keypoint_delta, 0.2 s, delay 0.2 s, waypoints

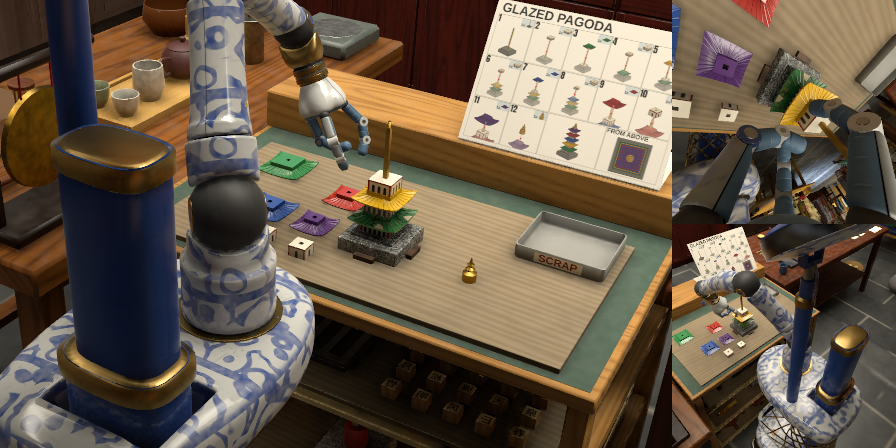R 47 809 1649, 39 89 -23, 77 -45 -44, 48, tips 0 16 121, 34 20 147, -35 20 147. Base. Camera 1777, 2 50 87, 100 -4 0

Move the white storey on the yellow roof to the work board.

R555524469504498496496501500t500500500i500500500m499500501 B500500500
